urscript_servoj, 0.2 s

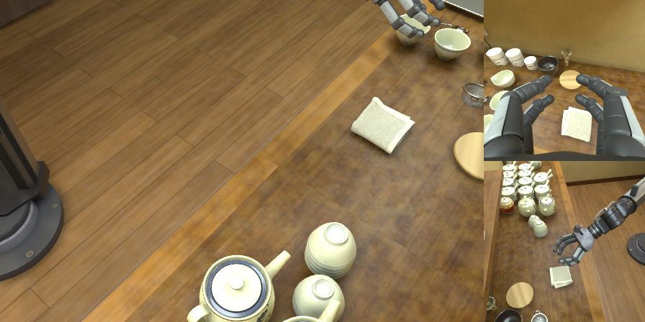R joints -82 310 310 -33 -37 129, 305 1274 268, 43 75 -50, 87 -50 1, 36, tips 18 -26 147, 18 26 147, -18 26 147, -18 -26 147. Torso joints 921. Camera 1017 854 791, -61 6 -79, 9 100 1
servoj([-1.4350, 0.310, 0.310, -0.5772, -0.6441, 2.2448])
rq_move(181)
set_thumb([0.018, -0.026, 0.147])
set_index([0.018, 0.026, 0.147])
set_middle([-0.018, 0.026, 0.147])
set_ring([-0.018, -0.026, 0.147])
set_torso([0.921])

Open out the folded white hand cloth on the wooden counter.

servoj([-1.4346, 0.310, 0.310, -0.5765, -0.6442, 2.2421])
rq_move(182)
set_torso([0.918])
